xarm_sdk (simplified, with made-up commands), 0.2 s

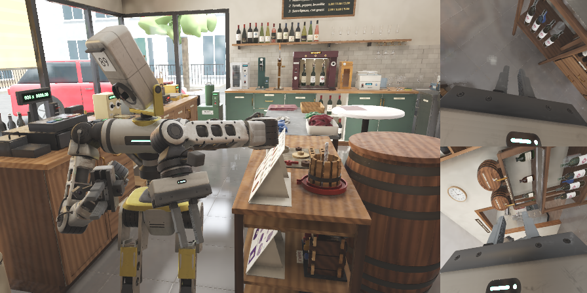R 489 10 328, 98 18 1, 1 2 -100, 35. L 589 247 316, 49 27 -83, 49 -87 0, 20. Base. Camera 1088 347 645, -96 -8 -28, -8 100 -2
right.set_servo_cartesian([488.8, 10.0, 327.6, -89.4, 0.9, -79.6])
right.set_gripper_position(274)
left.set_servo_cartesian([589.0, 246.9, 315.9, 179.8, -34.4, 29.3])
left.set_gripper_position(152)
base.move(0.0, 0.0, 0.0)

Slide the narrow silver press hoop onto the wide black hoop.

right.set_servo_cartesian([488.9, 10.2, 327.5, -89.5, 0.9, -79.6])
left.set_servo_cartesian([589.2, 247.1, 315.9, 179.8, -34.4, 29.3])
base.move(-2.1, 0.0, -0.1)
